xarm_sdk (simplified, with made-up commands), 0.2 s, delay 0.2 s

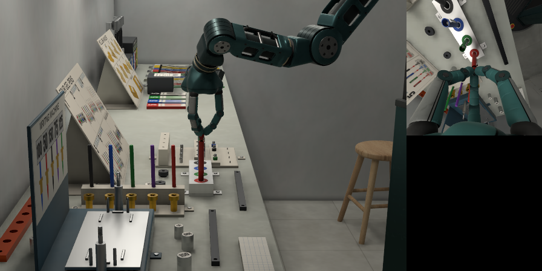R 187 491 165, 0 1 -100, -100 -8 0, 4, tips 0 -10 152, 9 5 152, -9 5 152. Base. Camera -1227 1226 564, 86 -45 -25, -46 -89 1
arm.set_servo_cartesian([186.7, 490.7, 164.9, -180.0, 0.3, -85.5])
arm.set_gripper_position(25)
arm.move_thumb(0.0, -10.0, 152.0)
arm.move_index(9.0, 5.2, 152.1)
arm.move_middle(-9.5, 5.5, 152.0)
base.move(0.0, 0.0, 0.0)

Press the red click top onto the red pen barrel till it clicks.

arm.set_servo_cartesian([186.8, 491.1, 158.4, -180.0, 0.3, -85.5])
arm.set_gripper_position(0)
arm.move_thumb(0.0, -6.2, 150.1)
arm.move_index(3.7, 1.6, 149.3)
arm.move_middle(-4.1, 2.8, 149.1)
base.move(0.3, 0.0, 0.0)
